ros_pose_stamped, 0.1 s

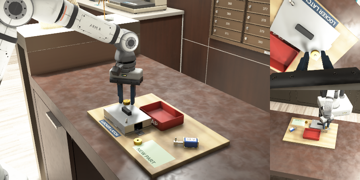R 536 -217 70, -1 0 -100, -33 94 1, 33. Camera -272 -832 560, 74 53 -40, 57 -82 -2
pose: {position: {x: 0.5358, y: -0.2167, z: 0.0703}, orientation: {x: 0.166, y: -0.986, z: -0.003, w: 0.006}}
gripper: {position: 0.0334}

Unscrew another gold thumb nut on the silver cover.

pose: {position: {x: 0.5359, y: -0.2167, z: 0.0710}, orientation: {x: -0.073, y: -0.997, z: -0.001, w: 0.002}}
gripper: {position: 0.0004}
